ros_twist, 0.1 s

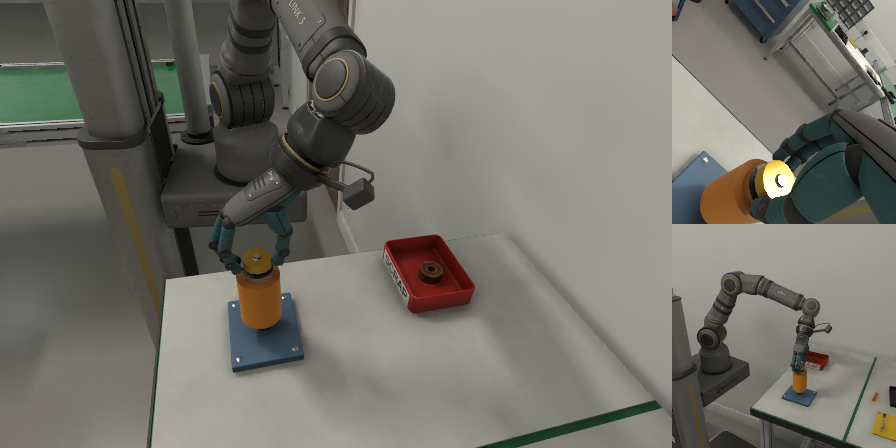R 88 -430 135, 0 1 -100, -100 -9 0, 35, tips 13 16 105, 18 63 106, 3 63 105. Camera 116 -794 467, 14 78 -61, 99 -14 4

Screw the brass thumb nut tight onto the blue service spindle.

twist: {linear: {x: 0.000, y: 0.000, z: -0.009}, angular: {x: 0.01, y: 0.00, z: 2.04}}
gripper: {position: 0.042}
thumb: {thumb_x: 0.000, thumb_y: 0.000, thumb_z: 0.000}
index: {index_x: 0.000, index_y: 0.000, index_z: 0.000}
middle: {middle_x: 0.000, middle_y: 0.000, middle_z: 0.000}
